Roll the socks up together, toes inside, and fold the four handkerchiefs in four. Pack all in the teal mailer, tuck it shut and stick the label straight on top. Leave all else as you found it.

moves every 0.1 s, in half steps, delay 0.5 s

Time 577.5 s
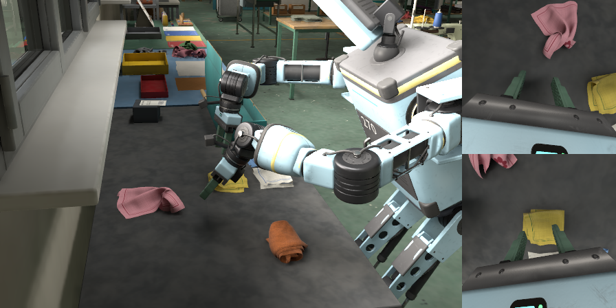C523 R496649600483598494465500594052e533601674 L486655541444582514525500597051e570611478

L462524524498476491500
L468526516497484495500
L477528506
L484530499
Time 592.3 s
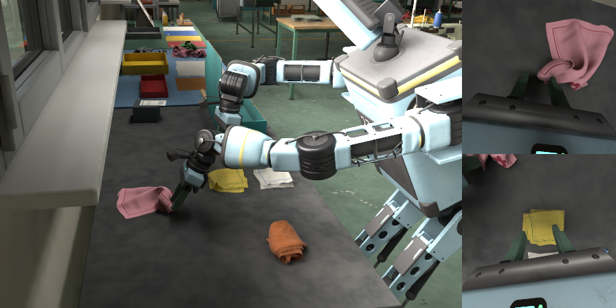C523 R495649600483598494465500594052e533601674 L462669548450586493486500599052e556615513

L489494509499514504500
L491504508499510504500
L494516505
L495522503
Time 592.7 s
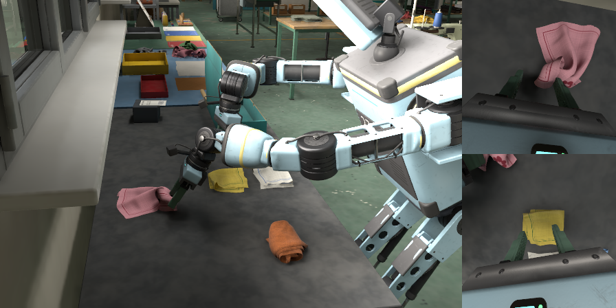C523 R495649600483598494465500594052e533601674 L460667551446584497495500600070e556614513

L495522503
L496522501
L496522501
L496520501
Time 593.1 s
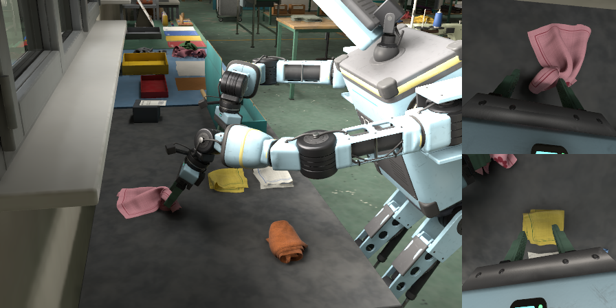C523 R495649600483598494465500594052e533601674 L458668552444583501503501600075e555614514

L497520503
L498512501
L498504499
hold
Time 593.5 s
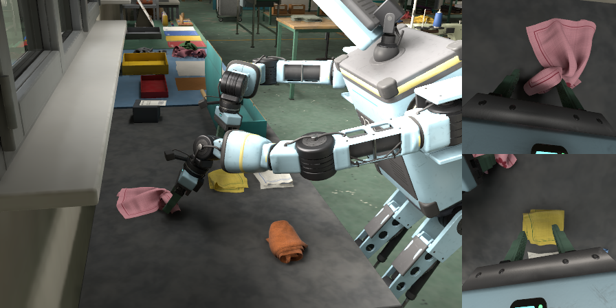C523 R495649600483598494465500594052e533601674 L457672553444583501503501600075e556616516

hold
hold
L500502500
L500504500
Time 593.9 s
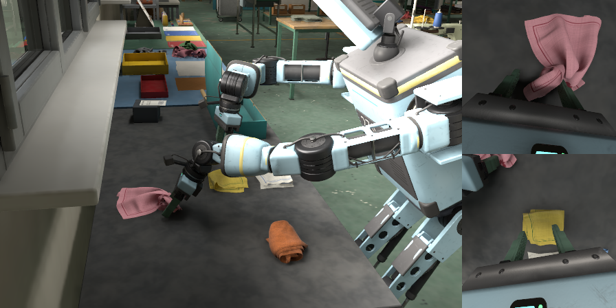C523 R495649600483598494465500594052e533601674 L456676553444583501503501600075e556618519

L500506500
L500508500
L502508501
L502510501
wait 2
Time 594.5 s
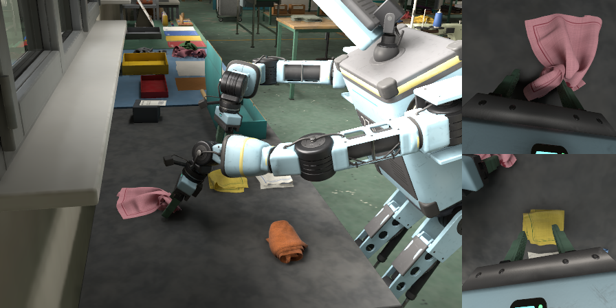C523 R496649600483598494465500594052e533601674 L456676553444583501503501600075e556618520

L500510500499500498493
hold
hold
L501508496
L501508496498500499492
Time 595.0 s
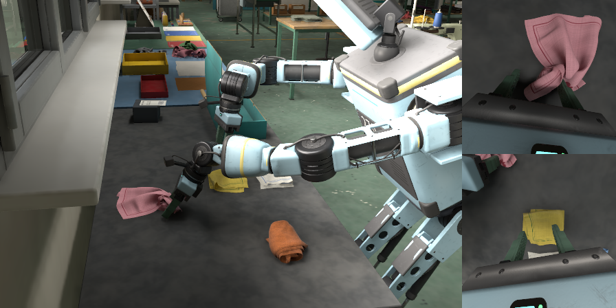C523 R496649600483598494465500594052e533601674 L456676553443582502503500600075e556619519

hold
hold
hold
L501510496498500499493
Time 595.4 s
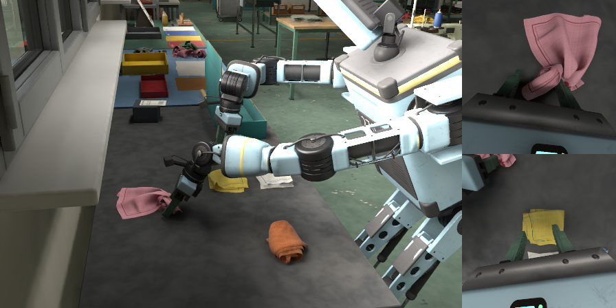C523 R496649600483598494465500594052e533601674 L456676553444583502503500600068e556619520

hold
L501508496499498498490
L501510496499498498490
hold
hold
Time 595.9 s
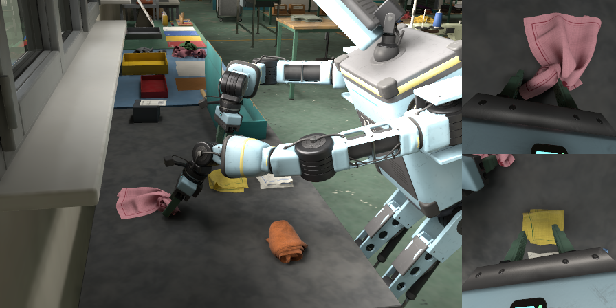C523 R496649600483598494465500594052e533601674 L456676553444583502503499600060e556619519

L499508496498500499492
hold
L501510496
hold
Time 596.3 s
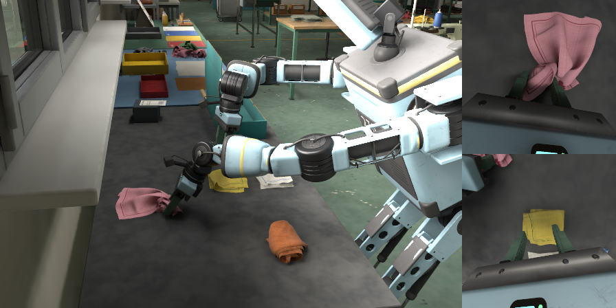C523 R496649600483598494465500594052e533601674 L456676553444583502503499600043e556619519

L501510496499500498492
hold
hold
hold
L501510496496500499492
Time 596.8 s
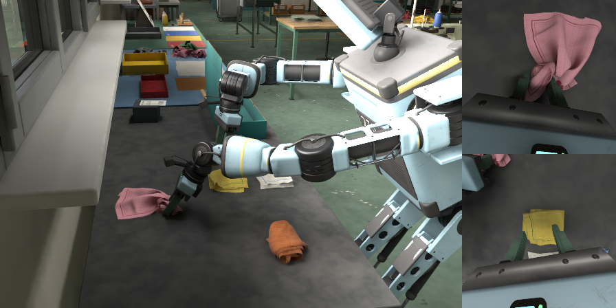C523 R496649600483598494465500594052e533601674 L456676553443582502503499600036e556619519

hold
hold
L501508496
L501510496499498498493
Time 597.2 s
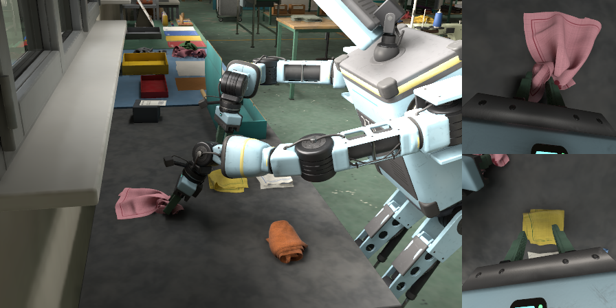C523 R496649600483598494465500594052e533601674 L456676553444583503503499600028e556619519

hold
hold
hold
L501508496500500500493
L501508496500500500493
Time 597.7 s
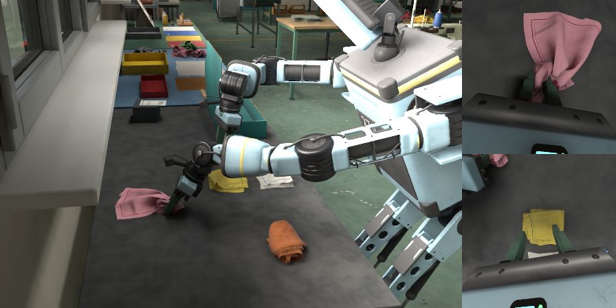C523 R496649600483598494465500594052e533601674 L456676553444583502503500600020e556619520

L501508498499500498503
L501508498499500498500
L501508498500500500495
L501508498500500500500
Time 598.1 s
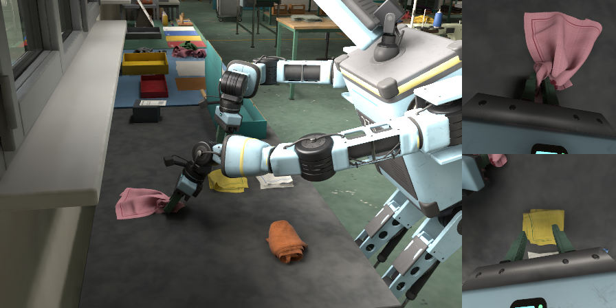C523 R496649600483598494465500594052e533601674 L456676553444583502503500600007e556619520

hold
L499510498
hold
hold
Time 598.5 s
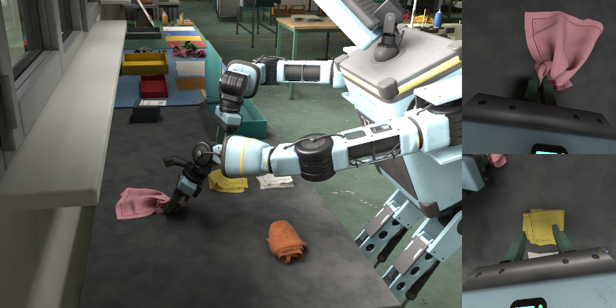C523 R496649600483598494465500594052e533601674 L456677553444583502503500600007e556619520

hold
hold
hold
hold
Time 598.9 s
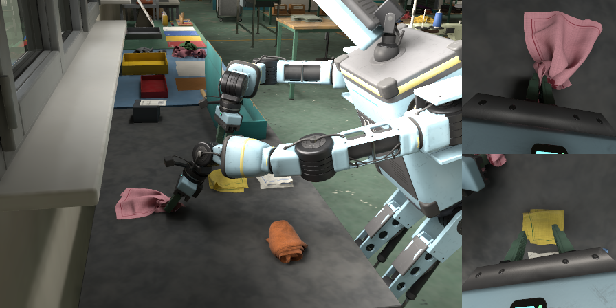C523 R496649600483598494465500594052e533601674 L456677553444583502503500600004e556619520

L505498497
L512494495
L514490494
L516486494
L516484496
L518484497501500498500
L528490496499500496500
L542496498500500494500
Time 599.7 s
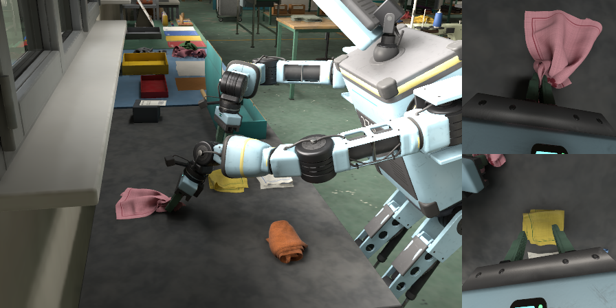C523 R495649600484598494465500594052e533601674 L458676553444583501503500600004e556619516

L551500498500500494500
L552500499500500494500
L551500498500500494500e511496464
L551500498500500494500e510494465
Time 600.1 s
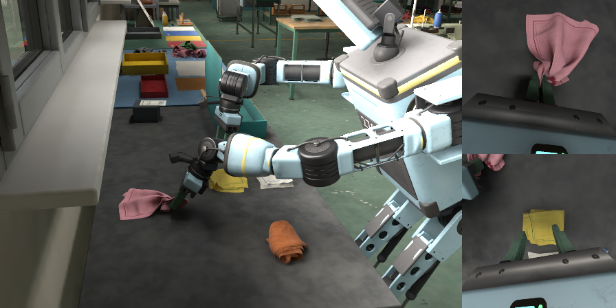C523 R495649600483598494465500594052e533601674 L462672552445583501503500600004e557618509

L551500498500500494500
L551502496500500494500
L551500498500500494500
L551498498500500494500
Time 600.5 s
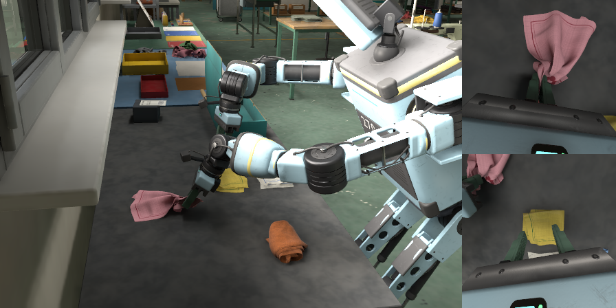C523 R496649600483598494465500594052e533601674 L471672552448585501503500600004e559618502

L551500498500500494500
L551500498500500494500
L551500498500500492500e511494478
L551500498500500492500
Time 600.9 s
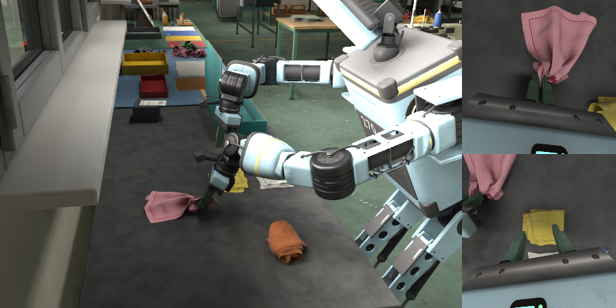C523 R495649600484598494465500594052e533601674 L483672551451587501503500600004e562618495

L551500496500500494500
L551500498500500494500
L538502499
L527506500499500496500
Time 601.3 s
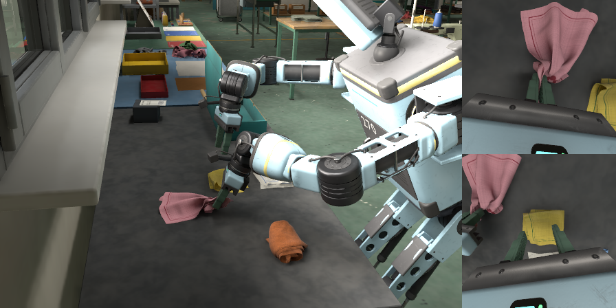C523 R495649600483598494465500594052e533601674 L494672551455589501503501600004e565619489

L523508500499500496500
L521506500
L521506500501500496500
L519506499
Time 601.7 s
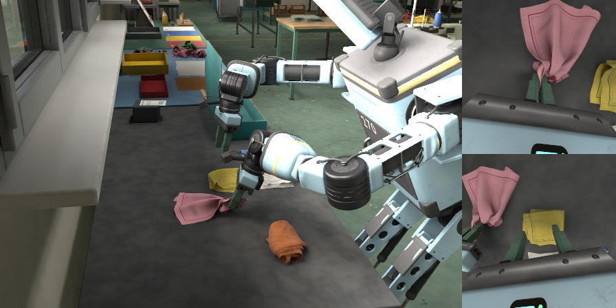C523 R496649600484598494465500594052e533601674 L505672550459591501503500600004e568618484

L513504500
hold
hold
L500500500
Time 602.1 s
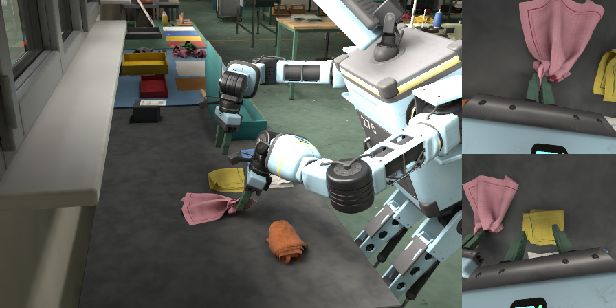C523 R495649600484598494465500594052e533601674 L511673550462592501503500600004e569620482

L502500501
L513500498499500496500
L524502497498502493500e502492492
L530502496500502494500
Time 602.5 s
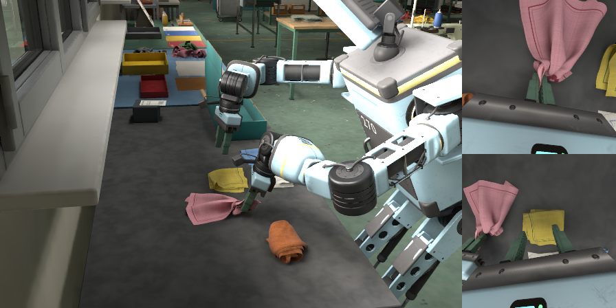C523 R495649600483598494465500594052e533601674 L513674550463593501503500600004e570620482

L530500496500502494500
L531500494500502494500
L531502494500502492500
L530502496500502492500
L528500496500502494500
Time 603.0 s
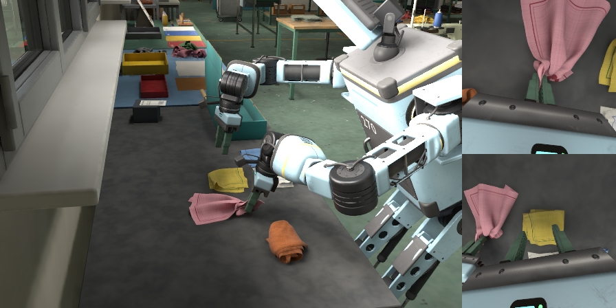C523 R495649600483598494465500594052e533601674 L517674550466594501504501600004e570619481

L520500497499502496500
hold
hold
hold
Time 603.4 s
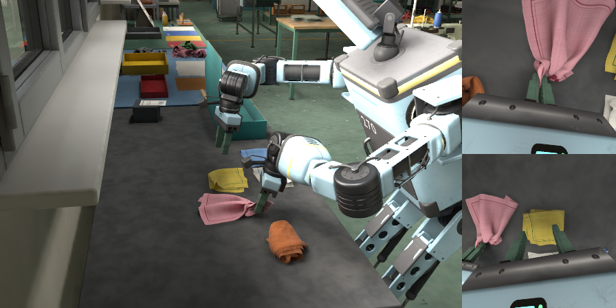C523 R496649600483598494465500594052e533601674 L523674548470596501505500600004e572619478

L500498500500500500510
L500496500501500498522
L501494498
L501494498500500500519
L502494499
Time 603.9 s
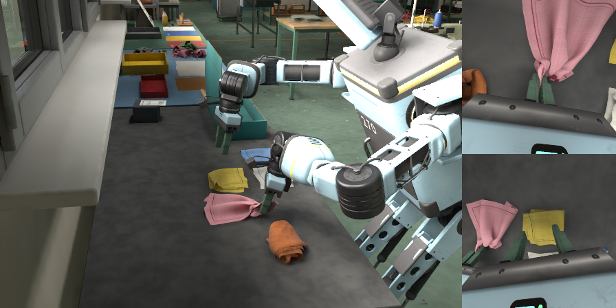C523 R495649600483598494465500594052e533601674 L527674548473596501506500600004e573619477

L502492499499502498504
L499480498499510496500
L495468494499518496504
L496462493499520496500
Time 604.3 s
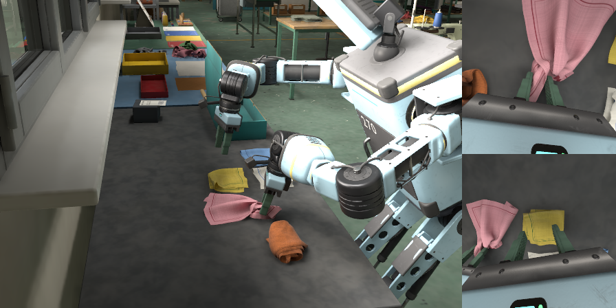C523 R495649600483598494465500594052e533601674 L527673548474596501506500600033e573619477

L496464493499520496504
L496464493499522496500e498470493
L494466492500522494500
L484476491499526496500
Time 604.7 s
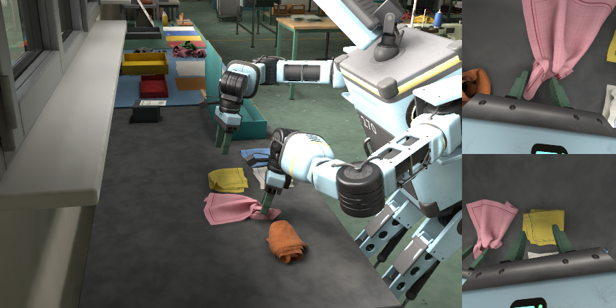C523 R495649600483598494465500594052e533601674 L527670547475597502511501599048e573616476

L475488493499530498500
L471494492499530498500
L471496492499530498500
L471496492499530498500
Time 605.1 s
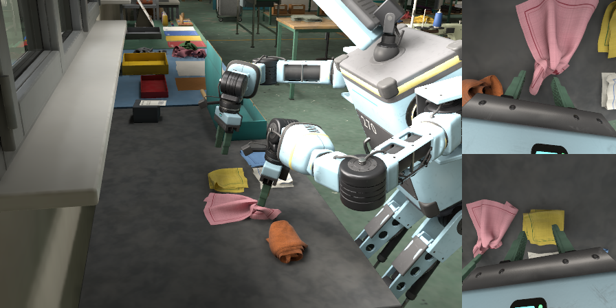C523 R495649600483598494465500594052e533601674 L526663546479598505525501597052e573612475

L471496492499532498500
L471496492499532498500
L471496492498530499500
L471496492498530499500
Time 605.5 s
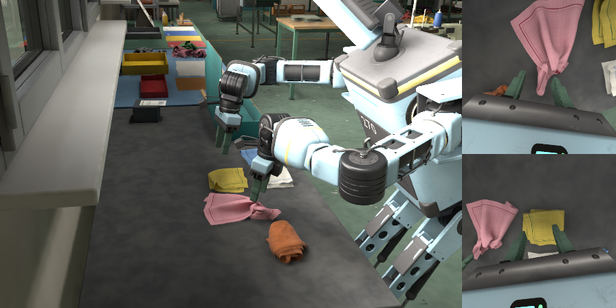C523 R495649600483598494465500594052e533601674 L521659544483598509547500588052e572609475

L473498492499530498500
L474506495499528498500
L474516495498526499500
L476520495498524499500
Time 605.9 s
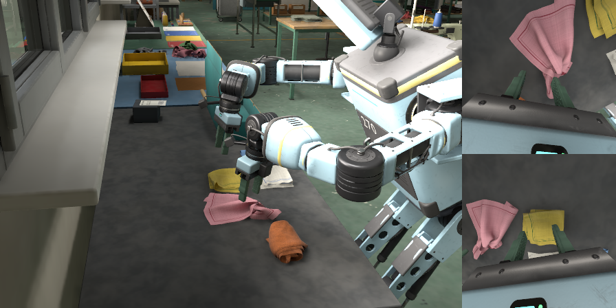C523 R495649600483598494465500594052e533601674 L514658542488599511567500574052e570608477

L478520496498522499500
L476520495500522500500e492500514
L476520495500522500500
L476520495498522499500
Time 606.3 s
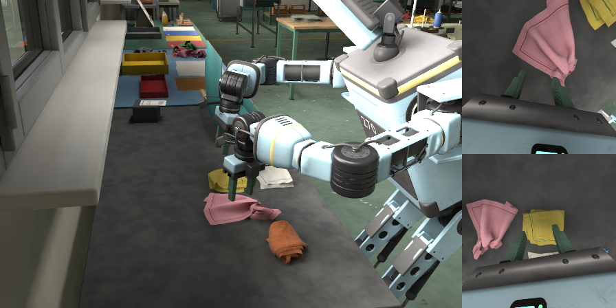C523 R495649600483598494465500594052e533601674 L509658541491599512580500560052e568608480

L478520496498522499500
L486512498
hold
hold
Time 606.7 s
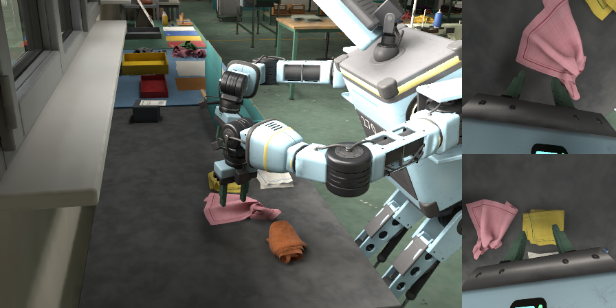C523 R496649600483598494465500594052e533601674 L504663540494599513589499545052e566609483

hold
L499508502500502500500
L498518501498502499500
L498524501498502499500
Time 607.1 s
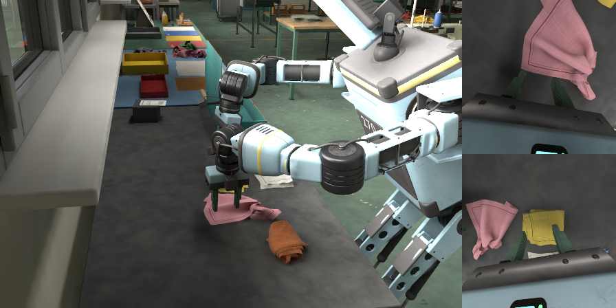C523 R495649600484598494465500594052e533601674 L500666539497599513595499532052e564610487

L497524503498502499500
L498524501498502499500
L498522501498502499500
L498522501498502499500
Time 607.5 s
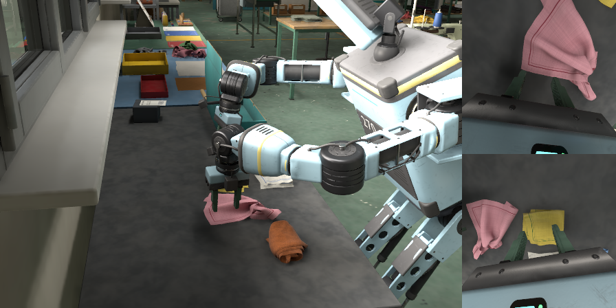C523 R496649600483598494465500594052e533601674 L500668539496599513595499531052e564611488

L497520503498504501500
L498514501498502501500
hold
L500500500
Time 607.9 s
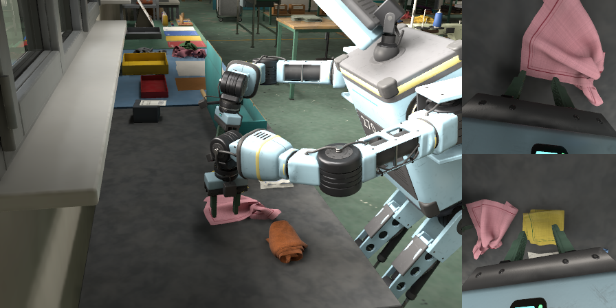C523 R495649600483598494465500594052e533601674 L499672539497599511595499530052e563613489

hold
hold
L500502500
L500504500
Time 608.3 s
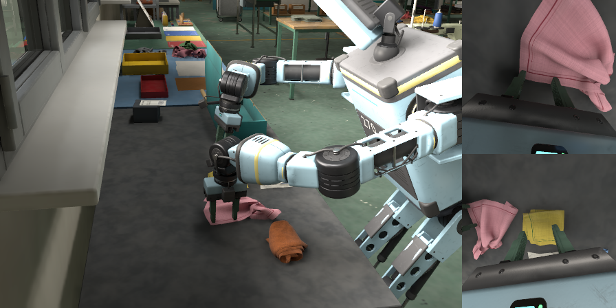C523 R495649600483598494465500594052e533601674 L498676540497599510596500528052e563615491

L500506500
L500508500
L500508500
L500506500
L500508500
hold
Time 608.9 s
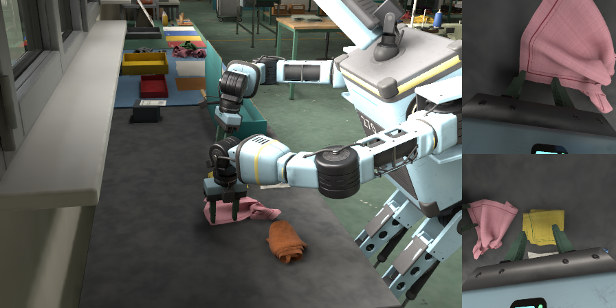C523 R495649600483598494465500594052e533601674 L498677540497599510596500528052e563615491

hold
L500508500500500500494
hold
L500506500
hold
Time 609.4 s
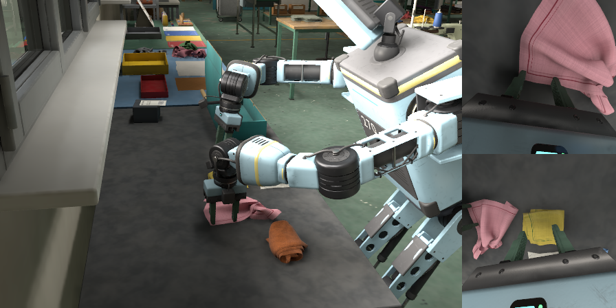C523 R496649600483598494465500594052e533601674 L498678540497599510596500528052e563615491

L500506500500500500495
hold
L502508501500500500495
hold
L502506499501500498495
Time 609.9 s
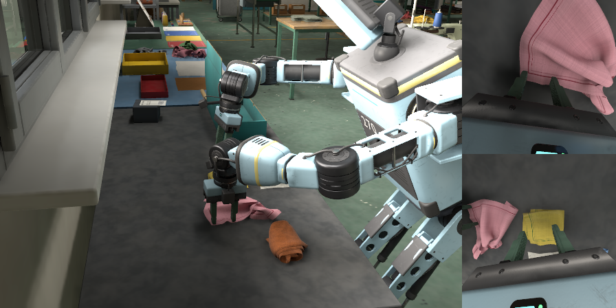C523 R496649600483598494465500594052e533601674 L498678540497599510596500528046e563615491

hold
L500508500500500500496
hold
L502508501500500500494
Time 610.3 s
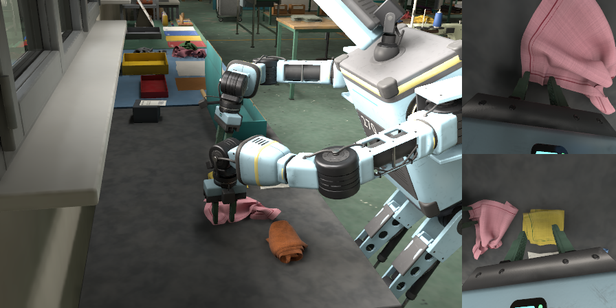C523 R496649600483598494465500594052e533601674 L498678540497599509596500528036e563615491

hold
L501508498501500498496
hold
L502506501500500500494
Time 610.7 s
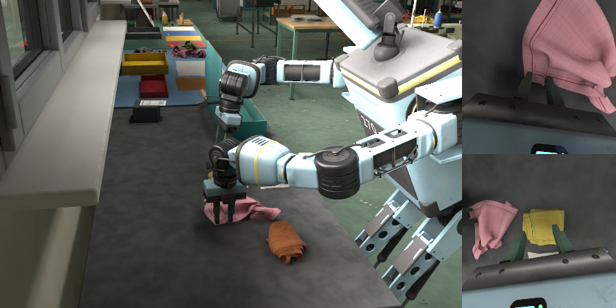C523 R496649600483598494465500594052e533601674 L498678540497599510596500528028e563615491

hold
hold
L500508500
L500508500500500500497
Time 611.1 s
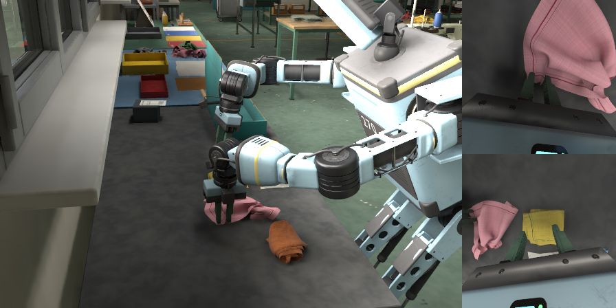C523 R496649600483598494465500594052e533601674 L498678540497599510596500528018e563615491

L502508499500500500497
L502508499501500498496
hold
hold
hold
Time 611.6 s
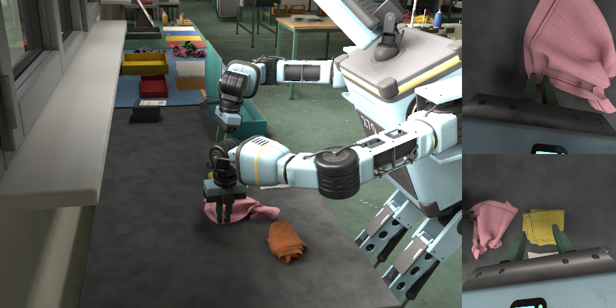C523 R496649600483598494465500594052e533601674 L498678540497599510596500528013e563615491

hold
L500506500
hold
L500508500
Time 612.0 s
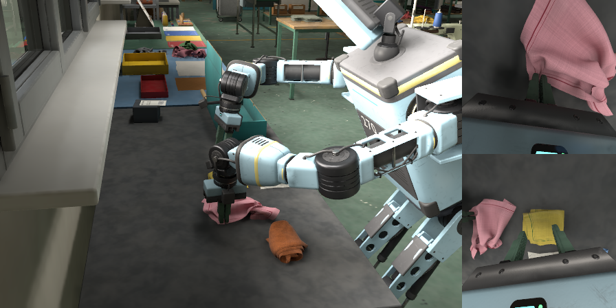C523 R496649600483598494465500594052e533601674 L498678540497599510596500528004e563615491

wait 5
L502506501
hold
hold
L500508500
hold
hold
hold
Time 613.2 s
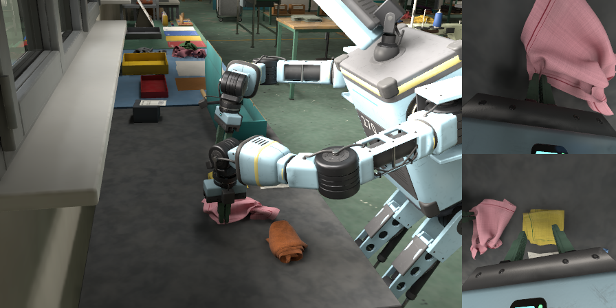C523 R496649600483598494465500594052e533601674 L498678540497599510596500528004e563615491

hold
hold
L500506500
hold
hold
hold
L502508501
hold
hold
hold
hold
hold
hold
L500506500
hold
hold
L502508501
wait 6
L500506500
hold
L500508500
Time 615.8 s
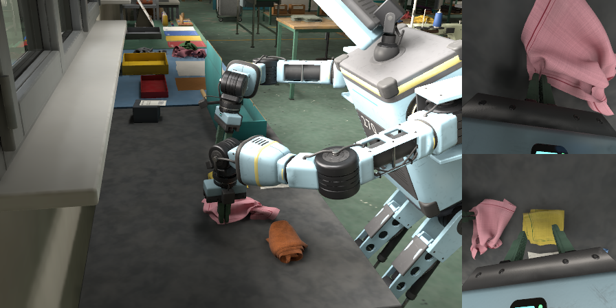C523 R496649600483598494465500594052e533601674 L498678540497599510596500528004e563615491

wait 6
L502506501
hold
L500508500
hold
hold
hold
L501496498
L501492496
L499488496500500500495
L502484494
L500482494
L500484494
